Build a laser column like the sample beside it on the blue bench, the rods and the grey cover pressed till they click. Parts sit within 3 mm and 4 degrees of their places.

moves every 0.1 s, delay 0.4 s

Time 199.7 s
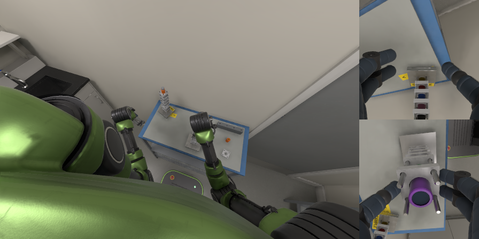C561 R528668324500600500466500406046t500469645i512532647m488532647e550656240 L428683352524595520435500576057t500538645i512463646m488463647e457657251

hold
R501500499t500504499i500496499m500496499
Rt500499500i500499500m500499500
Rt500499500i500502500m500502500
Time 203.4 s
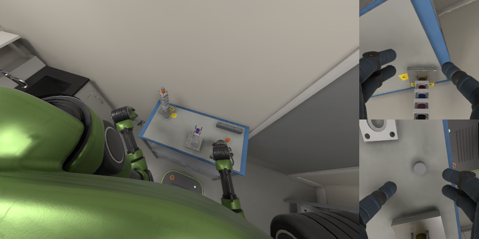C561 R561711302499600499450499413058t500462645i512537647m488537647e558654201 L428683352524595520435500576057t500538645i512463646m488463647e457657251

R500501499t500504500i500496500m500496500
R500509499t500511500i500488500m500489500
R501517499t500510499i500492499m500492499
R501522499501501499500t500502500i500498500m500498500
R501522499t500502500i500498500m500498500
R501520499t500517495i500485497m500486497
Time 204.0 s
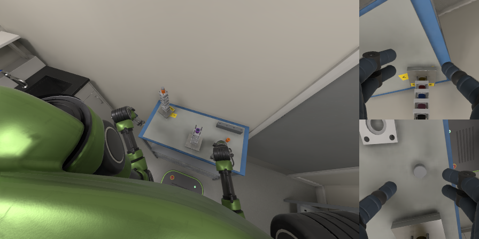C561 R562712302500600500451500413057t500463645i512537647m488536647e558654200 L428683352524595520435500576057t500538645i512463646m488463647e457657251

R501518499t500502501i500497500m500497500
Rt500508498i500493498m500492498
R500506499t500493502i500504501m500504501
Ri500503501m500503501
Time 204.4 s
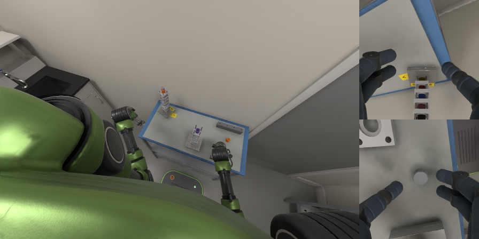C561 R562718302500600500450500413042t500470645i512530646m488530646e558654200 L428683352524595520435500576057t500538645i512463646m488463647e457657251

Rt500495502
hold
hold
Rt500508500i500492500m500492500
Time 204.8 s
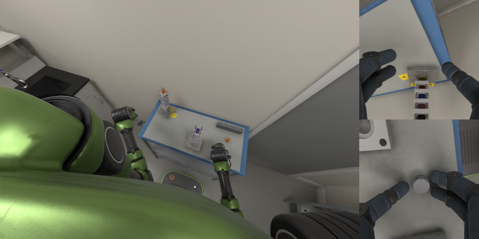C561 R562722302500600500450501414026t500479644i512522645m488522645e558654201 L428683352524595520435500576057t500538645i512463646m488463647e457657251

Rt500502500i500499500m500499500
Rt500505498i500497499m500497499
Rt500508497i500494498m500494498
Rt500509497i500492498m500493498
Rt500502502i500497501m500497501
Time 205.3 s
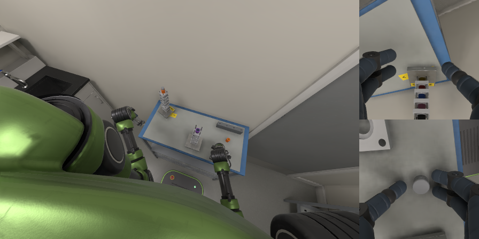C561 R562723301500600500450501414032t500475646i512524646m488524646e558654201 L428683352524595520435500576057t500538645i512463646m488463647e457657251

Rt500497503i500499502m500502502
Rt500497501i500502501m500502501
Rt500504498i500497499m500497499
Rt500508497i500494498m500493498
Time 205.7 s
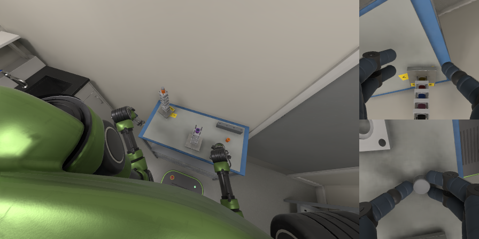C561 R562723301500600500450501414016t500484643i512516645m488517645e558654201 L428683352524595520435500576057t500538645i512463646m488463647e457657251

Rt500503501i500497501m500496501
Rt500497501i500501500m500501500
Rt500501499i500499499m500499499
Rt500505497i500496498m500496498
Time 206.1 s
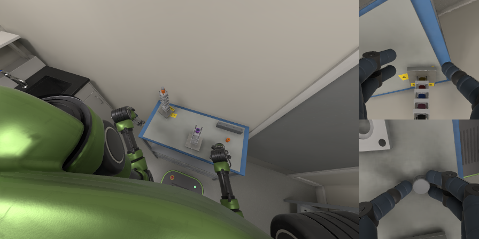C561 R562722301500600500450501414016t500483644i512516646m488518646e558654201 L428683352524595520435500576057t500538645i512463646m488463647e457657251

R501496501t500507497
R504489503500501500500t500506498i500495499
R510483510500503500500m500496499
R518482517500505500500m500495499
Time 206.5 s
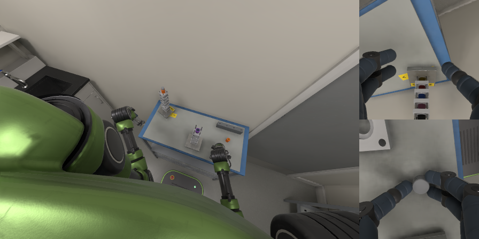C561 R562722301500600500450501414016t500483644i512515646m488517646e558654201 L428683352524595520435500576057t500538645i512463646m488463647e457657251

R528481526500507500500
R537480533500507500500
R544477538500507500500
R547476540500507500500
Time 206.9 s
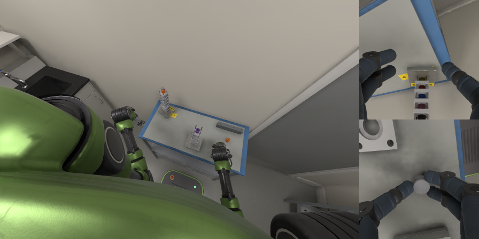C561 R564719303500600500448501414013t500485644i512515646m488517646e558654202 L428683352524595520435500576057t500538645i512463646m488463647e457657251

R546477538500506500500
R542480535500506500500
R536484529
R529489524500503499500
